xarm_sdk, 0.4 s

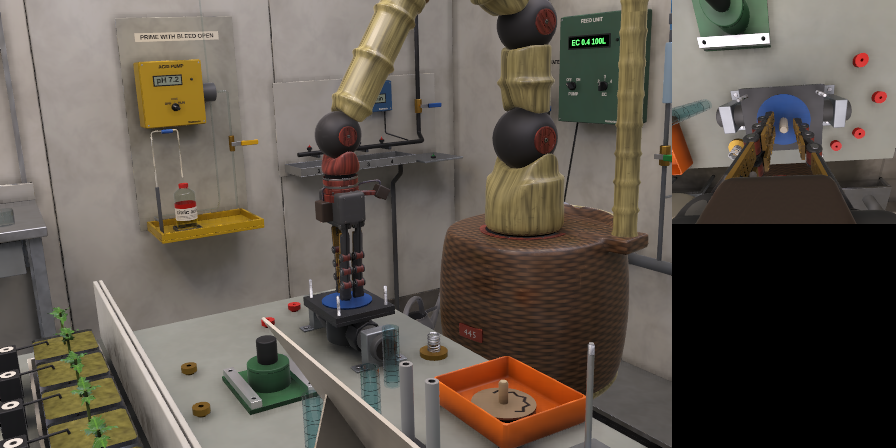R 446 -85 117, -1 0 -100, -21 -98 0, 30. Camera 1183 867 513, -59 -78 -23, -79 61 -5
arm.set_servo_cartesian([446.0, -85.0, 117.3, 179.8, 0.3, -11.9])
arm.set_gripper_position(195)

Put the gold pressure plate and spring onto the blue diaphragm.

arm.set_servo_cartesian([446.2, -85.4, 139.3, 179.8, 0.3, -11.9])
